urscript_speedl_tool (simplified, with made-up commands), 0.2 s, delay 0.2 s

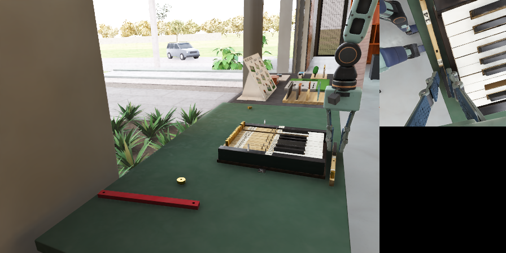R 447 367 826, 0 100 0, -88 0 47, 20. Base. Camera 405, -2 32 95, 100 5 0

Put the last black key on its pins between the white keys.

speedl(in_tool([0.000, 0.001, 0.007, 0.00, 0.00, 0.00]), a=5)
rq_move(218)
set_base([0.000, 0.000, 0.00])
